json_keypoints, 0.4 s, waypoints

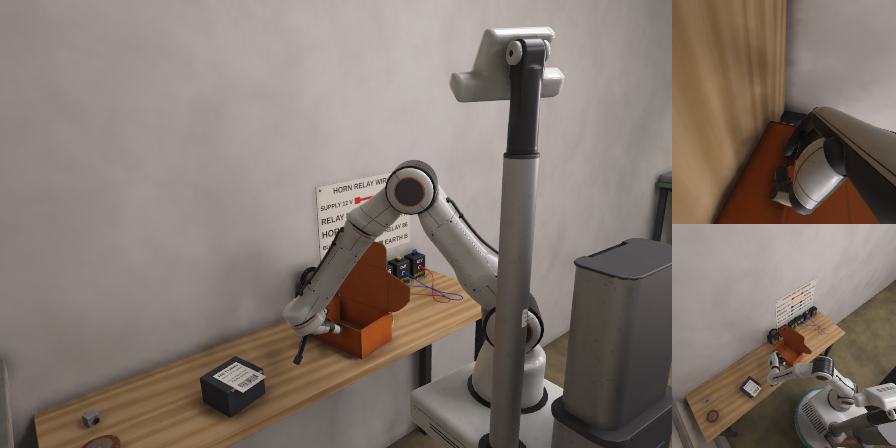R 572 161 70, 17 -80 -57, 98 21 -1, 9, tips 24 45 155, 25 88 157, 8 61 105, -14 57 94, -31 56 85. Base. Camera -524 767 761, 83 -48 -28, -52 -85 -5
{"arm": {"points": [551.7, 257.7, 138.1, 557.8, 158.3, 69.6, 585.7, 164.2, 69.5], "thumb": [24.1, 45.0, 154.9], "index": [24.8, 88.3, 156.7], "middle": [8.5, 61.3, 104.7], "ring": [-14.1, 57.1, 94.2], "little": [-30.6, 55.8, 84.8]}, "base": [0.0, 0.0, 0.000]}

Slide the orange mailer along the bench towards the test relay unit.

{"arm": {"points": [563.0, 267.2, 137.3, 568.9, 167.7, 68.9, 597.1, 173.7, 68.8], "thumb": [24.0, 45.0, 155.0], "index": [24.0, 87.6, 157.1], "middle": [8.3, 61.5, 105.1], "ring": [-14.2, 57.0, 93.3], "little": [-29.7, 55.8, 84.6]}}
